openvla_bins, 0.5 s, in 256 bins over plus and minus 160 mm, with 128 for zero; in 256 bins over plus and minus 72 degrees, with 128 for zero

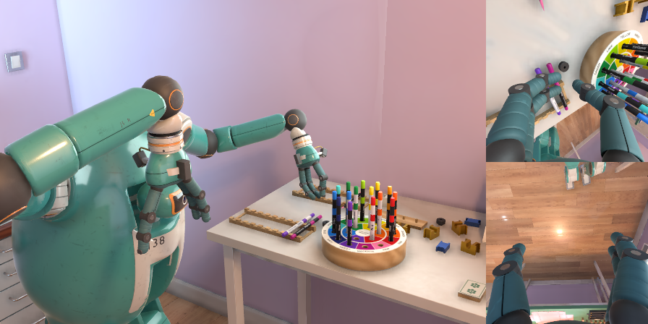R -122 117 987, 4 94 33, 60 -29 75, 126, tips 0 -75 146, 12 74 147, -12 74 147. L 230 95 1705, 30 95 -9, 47 -23 -85, 16, tips 0 17 146, 12 -17 146, -12 -16 146. Base. Camera 764, -5 -94 -33

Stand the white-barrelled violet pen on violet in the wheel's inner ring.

128 128 128 128 128 128 255 128 128 128 128 128 128 128 128 128 110 159 156 125 103 135 32 128 128 128 128 128 128 128 128 128 128 128 128
